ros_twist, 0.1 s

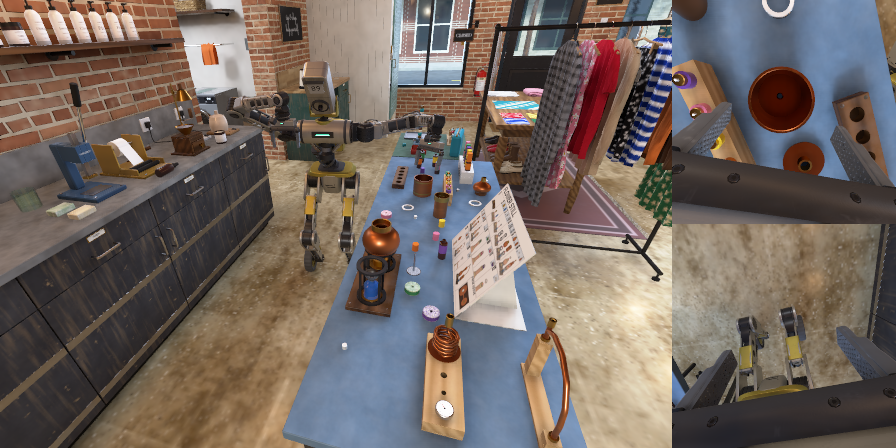R 315 -134 281, 0 0 -100, 0 -100 0, 110. L 207 538 154, 19 -15 -97, -63 -78 0, 110. Base. Camera 1784 383 751, -84 -17 -51, -17 98 -4

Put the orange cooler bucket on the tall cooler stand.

right_twist: {linear: {x: 0.000, y: 0.000, z: 0.000}, angular: {x: 0.00, y: 0.00, z: 0.00}}
right_gripper: {position: 0.110}
left_twist: {linear: {x: 0.020, y: -0.007, z: -0.050}, angular: {x: 0.00, y: 0.00, z: 0.00}}
left_gripper: {position: 0.110}
cmd_vel: {linear: {x: 0.000, y: 0.000}, angular: {z: 0.00}}
